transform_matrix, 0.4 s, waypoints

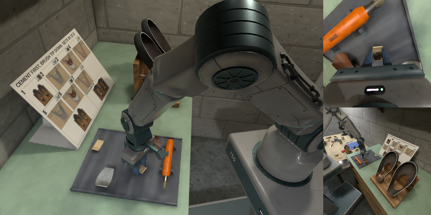R 466 -116 20, 0 0 -100, 69 72 0, 26. Camera 501 311 665, -17 -73 -66, -98 19 4
matrix: -0.719 0.695 -0.005 0.466 0.695 0.719 -0.001 -0.116 0.003 -0.004 -1.000 0.020; gripper: 0.026

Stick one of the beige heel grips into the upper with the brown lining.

matrix: -0.713 0.701 -0.005 0.463 0.701 0.713 -0.001 -0.122 0.003 -0.004 -1.000 0.064; gripper: 0.021
